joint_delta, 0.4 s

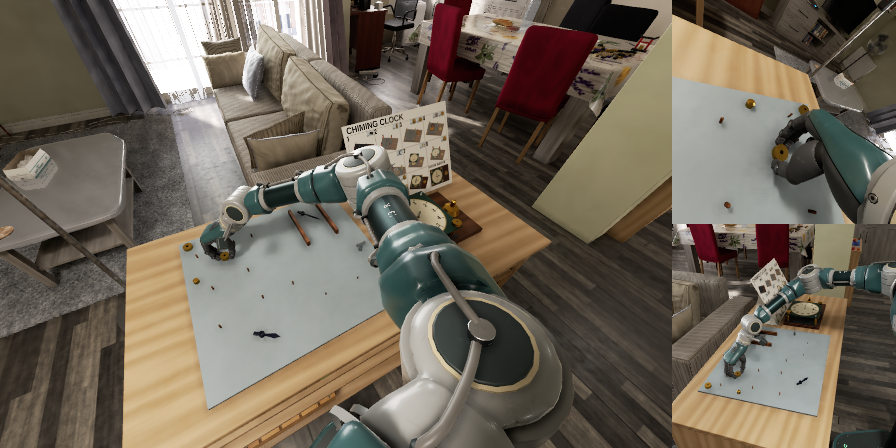R joints 75 43 -102 72 93 -30 -11, 650 -184 23, -1 -1 -100, 81 59 -1, 21, tips 15 27 124, 24 63 126, 6 64 126, -10 40 66, -22 39 60. Torso joints 654. Base. Head -49 47. Camera 106 -64 645, 45 -51 -73, -75 -66 0

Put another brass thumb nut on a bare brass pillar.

R500499500499500499500483t501515496i499493498m500493497r500500497l501500497 B500500500 E501500
